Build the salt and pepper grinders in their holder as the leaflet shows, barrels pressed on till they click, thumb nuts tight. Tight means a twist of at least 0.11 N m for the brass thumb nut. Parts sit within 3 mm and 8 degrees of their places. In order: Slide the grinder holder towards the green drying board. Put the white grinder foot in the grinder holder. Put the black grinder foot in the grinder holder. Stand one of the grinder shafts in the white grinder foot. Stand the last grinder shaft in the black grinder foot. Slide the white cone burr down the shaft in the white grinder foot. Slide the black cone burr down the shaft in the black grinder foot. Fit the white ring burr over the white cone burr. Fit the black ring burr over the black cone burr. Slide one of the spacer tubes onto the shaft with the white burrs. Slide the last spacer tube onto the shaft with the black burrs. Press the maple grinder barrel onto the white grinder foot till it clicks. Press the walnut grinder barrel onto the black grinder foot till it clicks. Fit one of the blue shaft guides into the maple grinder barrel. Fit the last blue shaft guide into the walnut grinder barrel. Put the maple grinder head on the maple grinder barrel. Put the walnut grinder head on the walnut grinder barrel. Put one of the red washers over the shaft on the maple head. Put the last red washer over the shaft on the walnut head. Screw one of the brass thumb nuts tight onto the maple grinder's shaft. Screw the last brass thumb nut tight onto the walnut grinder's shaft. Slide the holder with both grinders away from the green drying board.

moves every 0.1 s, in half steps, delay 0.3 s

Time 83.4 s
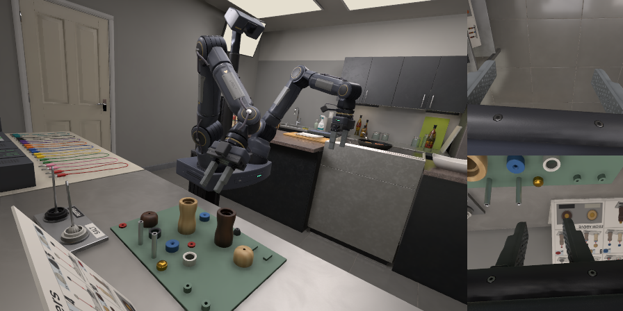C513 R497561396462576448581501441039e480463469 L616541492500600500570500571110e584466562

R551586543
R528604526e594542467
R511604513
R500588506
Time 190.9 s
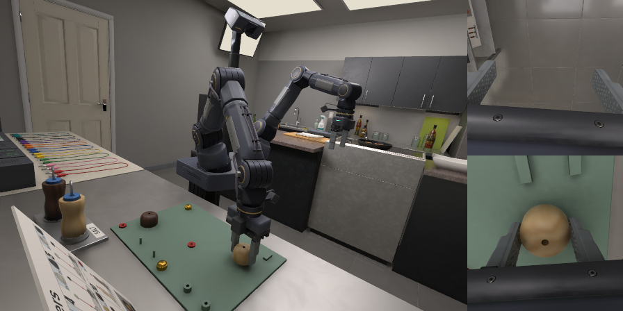C513 R517599382500600500571500429053e493488437 L616541492500600500570500571110e584466562

R401446507500494500500
R401446507500494500500
R400446506500494500500
R401446507501494502500
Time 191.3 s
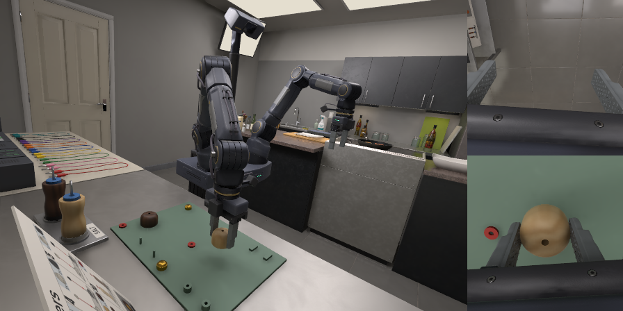C513 R499590383500600500573500432053e480480442 L616541492500600500570500571110e584466562

R401446507
R401446507500496500500
R403446507500494500500
R403446507500494500500
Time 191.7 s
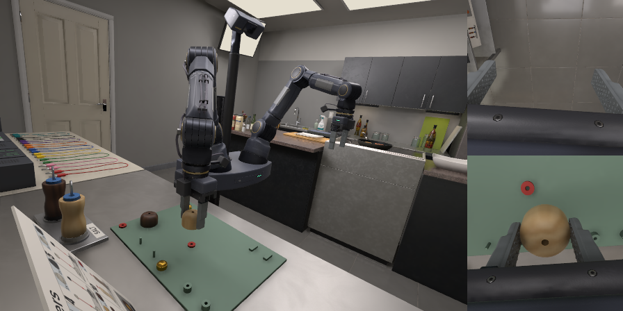C513 R479579384500600500576500435053e470475449 L616541492500600500570500571110e584466562

R401446507501494502500
R403448507501494502500
R400444506498494501500
R403446507500496500500
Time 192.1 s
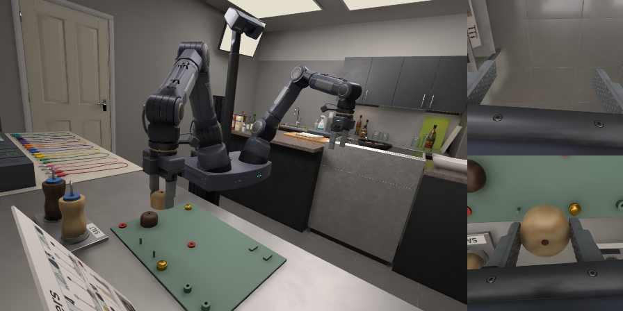C513 R459568385500600500579500438053e463472454 L616541492500600500570500571110e584466562

R403446509500496500500
R403448509500494500500
R401446507500494500500
R405448506500494500500
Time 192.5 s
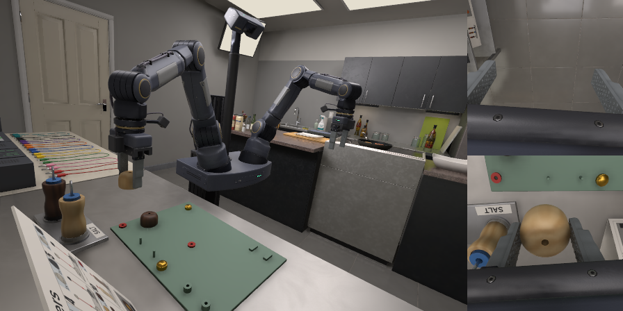C513 R438557385500600500581500441053e459472456 L616541492500600500570500571110e584466562

R405448506
R410450509498496501500
R428460506501496502500
R451472507501496502500
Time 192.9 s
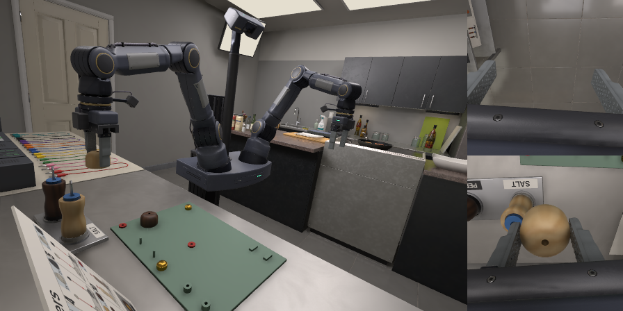C513 R418546386500600500583500445053e454475454 L616541492500600500570500571110e584466562

R476486504
hold
hold
hold
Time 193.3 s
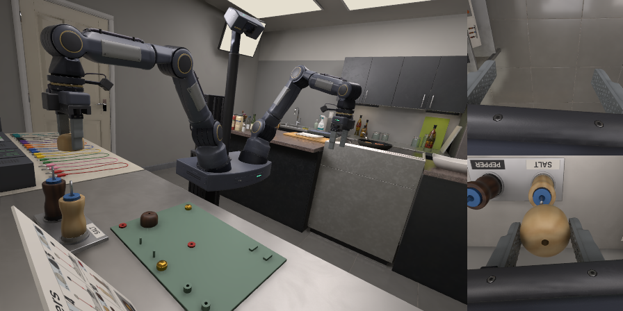C513 R405539387500600500585500447053e450478451 L616541492500600500570500571110e584466562

R501514502
R501534504497500499500
R503560503
R501572504
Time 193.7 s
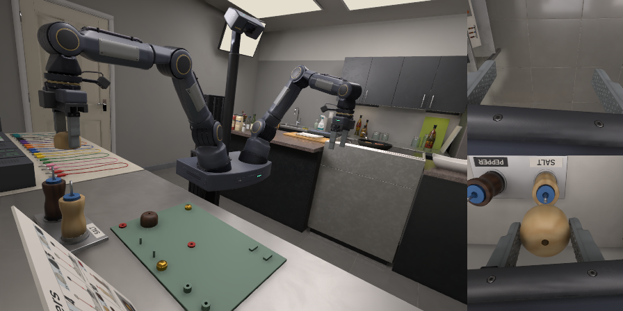C513 R405541387500600500585500447053e450478451 L616541492500600500570500571110e584466562

R501576502
R499566503
R499546503
R499530504
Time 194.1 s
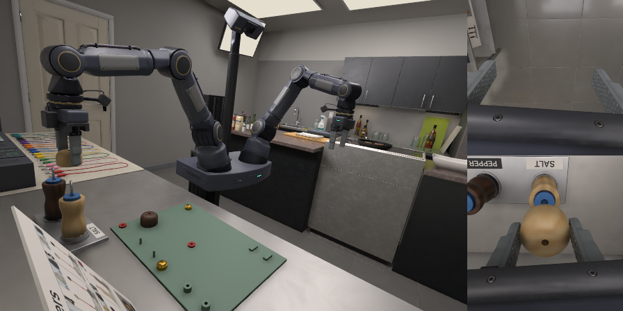C513 R405554387500600499585500447053e450480449 L616541492500600500570500571110e584466562

R501524504
R501530504
R501542502
R499548503
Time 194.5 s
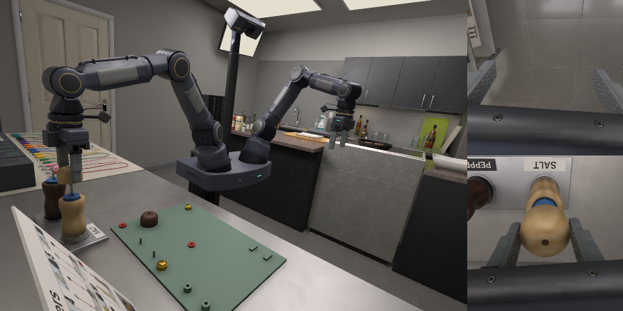C513 R405563387500600499585499447053e449481448 L616541492500600500570500571110e584466562

R499540503
R499524503
R501510504
hold
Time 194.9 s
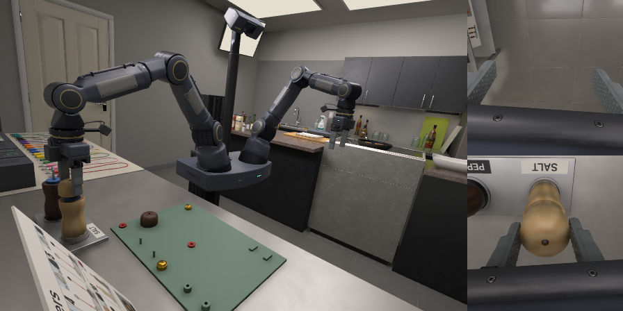C513 R405573387500600499585500447053e449484445 L616541492500600500570500571110e584466562

hold
hold
R499498503500500500514
hold
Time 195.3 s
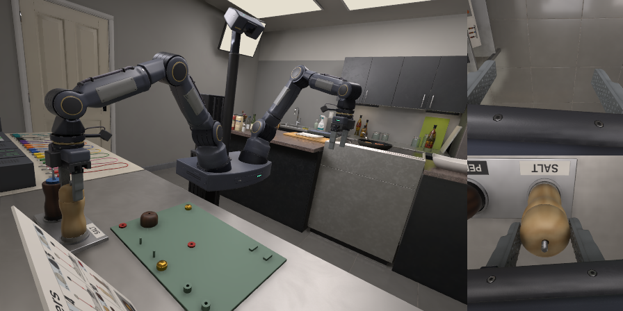C513 R405573387500600499585500447053e448484445 L616541492500600500570500571110e584466562

hold
hold
hold
hold
R501480502
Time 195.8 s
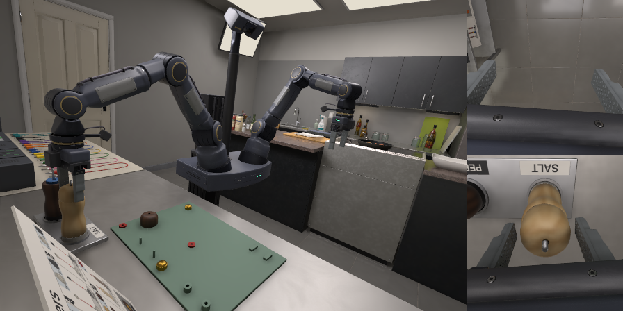C513 R405573387500600499585500447067e448484445 L616541492500600500570500571110e584466562

R501462502
R501440502
R502432506500500500503
R508430510
R521444518
R545482533
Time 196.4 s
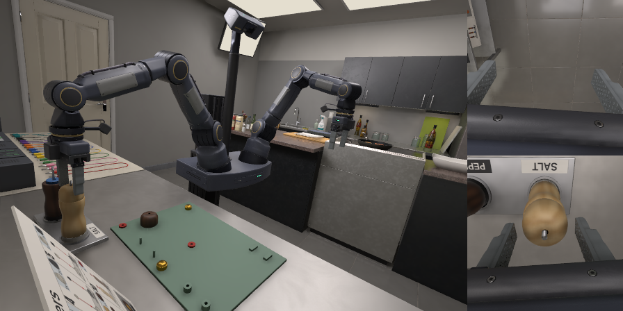C513 R405563387500600499585500447067e449481448 L616541492500600500570500571110e584466562

R568520548
R579542557
R580544559
R578550559
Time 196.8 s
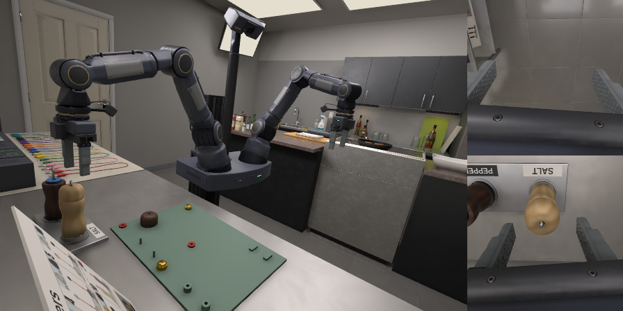C513 R411558391500600499585500447070e453474455 L616541492500600500570500571110e584466562

R578556557502500499500
R571562551
R567570546
R560576543
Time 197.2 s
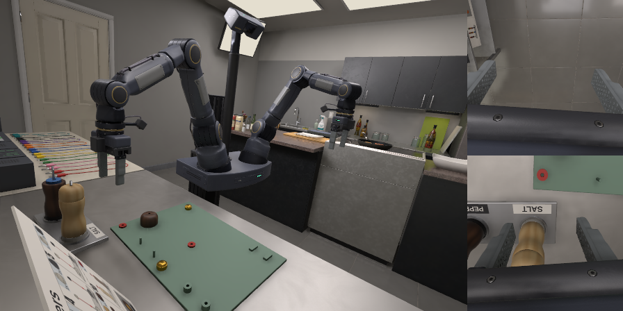C513 R428568403500600499585500447070e456468464 L616541492500600500570500571110e584466562

R552578539
R535562528
R524544519
R510520511
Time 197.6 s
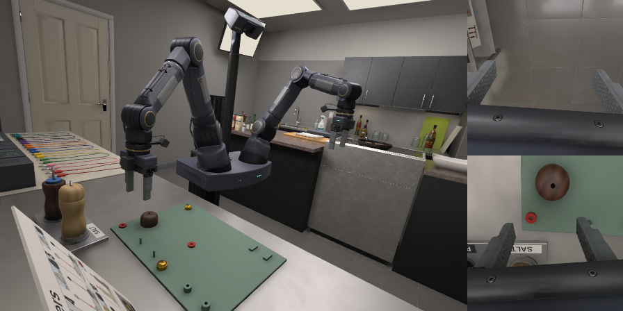C513 R441583412500600500585500447070e458468463 L616541492500600500570500571110e584466562

hold
hold
hold
R500512500500498500500
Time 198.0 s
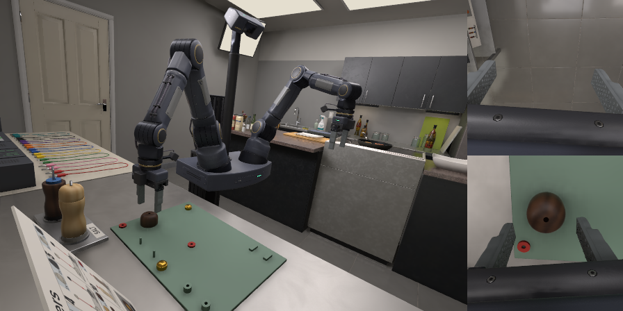C513 R445591415500600500585500447070e458470460 L616541492500600500570500571110e584466562

R502530499e494516477
R502546499
R500552500
R499544503
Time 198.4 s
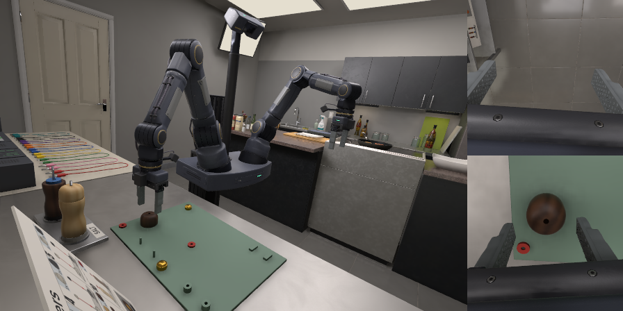C513 R445596415500600500585500448070e458471457 L616541492500600500570500571110e584466562

R499532503
hold
R501502502498500501500
hold
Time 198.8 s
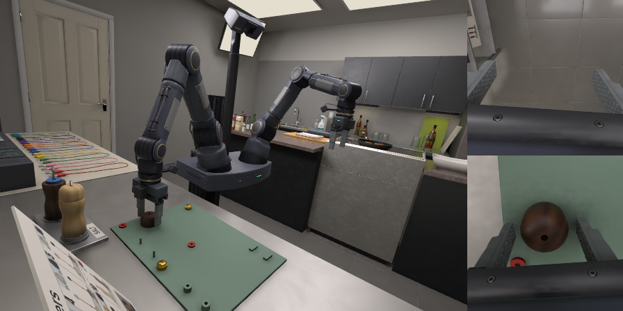C513 R445604415500600500585500448070e457476450 L616541492500600500570500571110e584466562

R501498504500500500475
hold
hold
hold
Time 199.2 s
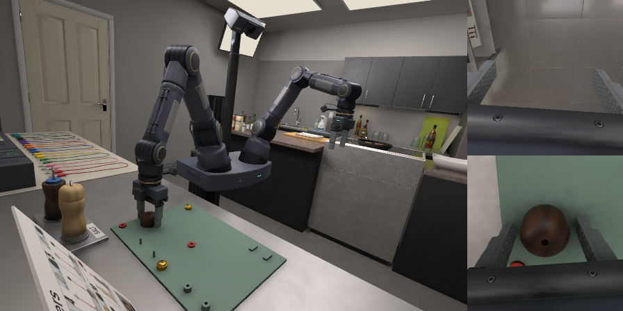C513 R445604415500600500585500448070e457476450 L616541492500600500570500571110e584466562

hold
hold
hold
hold
hold
